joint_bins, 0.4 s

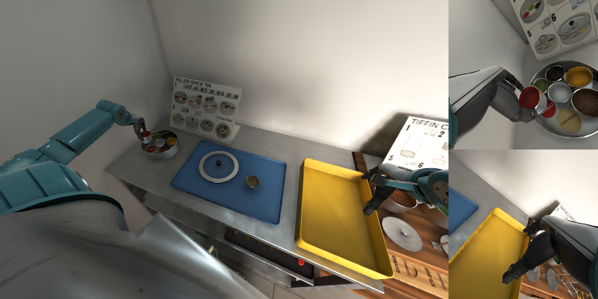R joints 46 29 -34 119 28 -104 43, 489 -179 224, 0 0 -100, 100 0 0, 96, tips 15 -12 123, 21 106 124, 4 106 125. L joints -13 63 25 79 48 -57 27, 370 698 113, 0 0 -100, -73 -68 0, 34, tips 15 -12 124, 15 -78 125, 6 -45 63. Torso joints 394. Base. Head 33 46. Camera 109 44 602, 58 38 -72, 54 -84 0

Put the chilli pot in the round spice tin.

128 128 128 128 128 128 128 255 128 128 128 128 128 128 128 128 128 132 128 123 124 127 130 129 49 128 128 128 128 128 128 128 128 128 128 128 128 128 128 128
